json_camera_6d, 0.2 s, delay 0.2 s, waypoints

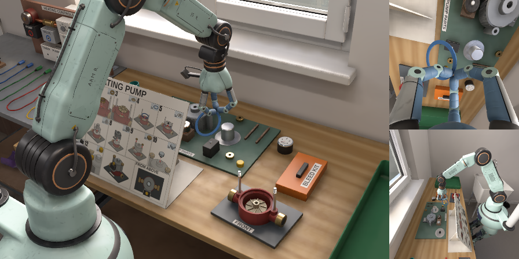R 65 -51 1364, 7 80 60, 78 -42 46, 4, tips 0 -12 134, 8 4 131, -8 4 131. Base. Camera 936, -7 -80 -59
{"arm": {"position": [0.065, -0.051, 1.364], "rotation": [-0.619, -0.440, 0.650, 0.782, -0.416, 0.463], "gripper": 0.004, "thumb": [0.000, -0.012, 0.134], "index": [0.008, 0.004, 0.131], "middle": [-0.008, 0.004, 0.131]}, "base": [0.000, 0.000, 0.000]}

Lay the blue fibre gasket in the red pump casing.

{"arm": {"position": [0.088, -0.027, 1.309], "rotation": [-0.656, -0.414, 0.631, 0.752, -0.435, 0.496], "gripper": 0.000, "thumb": [0.000, -0.007, 0.130], "index": [0.007, 0.002, 0.131], "middle": [-0.008, 0.002, 0.131]}, "base": [0.000, 0.000, 0.000]}
